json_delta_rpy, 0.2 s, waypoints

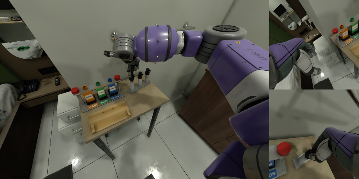R 586 -236 144, 2 -2 -100, 70 -71 3, 7, tips 15 30 124, 16 60 125, 6 44 73, -10 40 64. L 445 239 222, 1 0 -100, -100 -1 -1, 47, tips 15 -16 125, 24 -78 126, 6 -78 125, -10 -40 66. Base. Head -29 45. Camera 184 -39 456, 62 -34 -70, -48 -88 0

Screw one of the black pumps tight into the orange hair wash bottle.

{"right": {"position": {"x": 0.2, "y": 14.2, "z": 69.7}, "rotation": {"roll": 0.0, "pitch": 0.0, "yaw": -0.5}, "grip": 0.00, "thumb": {"thumb_x": 2.0, "thumb_y": 19.5, "thumb_z": -6.0}, "index": {"index_x": 3.0, "index_y": -18.0, "index_z": -6.0}, "middle": {"middle_x": 0.0, "middle_y": 0.1, "middle_z": -4.5}, "ring": {"ring_x": 0.0, "ring_y": 0.0, "ring_z": -4.3}}, "left": {"position": {"x": -0.1, "y": -0.9, "z": -0.1}, "thumb": {"thumb_x": -0.1, "thumb_y": 0.2, "thumb_z": -0.3}, "index": {"index_x": -0.1, "index_y": -0.5, "index_z": 0.0}, "middle": {"middle_x": -0.1, "middle_y": 0.4, "middle_z": -0.1}, "ring": {"ring_x": 0.0, "ring_y": 0.1, "ring_z": -1.4}}, "base": {"forward": 0.2, "left": 0.2, "turn_left": 0.0}, "head": {"pan": 0.0, "tilt": -0.6}}
